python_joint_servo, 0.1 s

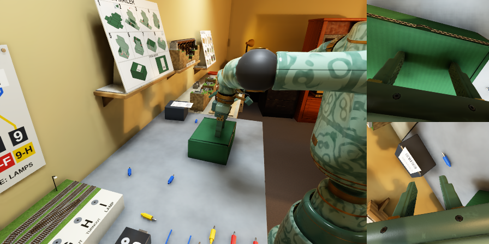R joints 62 55 -75 119 36 -80 24, 566 -247 128, 81 -4 -59, -56 28 -78, 39. L joints 98 10 -106 88 111 -87 104, 486 6 96, 8 0 -100, 2 100 0, 77. Torso joints 313. Base. Camera 388 749 465, 29 -86 -42, -95 -33 1
right.servo_j([1.086, 0.953, -1.305, 2.075, 0.631, -1.403, 0.427])
right.gripper.move(0.039)
left.servo_j([1.703, 0.182, -1.843, 1.541, 1.933, -1.526, 1.813])
left.gripper.move(0.077)
torso.move(0.313)
base.move(0.000, 0.000, 0.000)

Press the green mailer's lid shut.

right.servo_j([1.069, 0.962, -1.361, 1.943, 0.259, -1.183, 0.357])
left.servo_j([1.694, 0.178, -1.846, 1.536, 1.927, -1.523, 1.809])
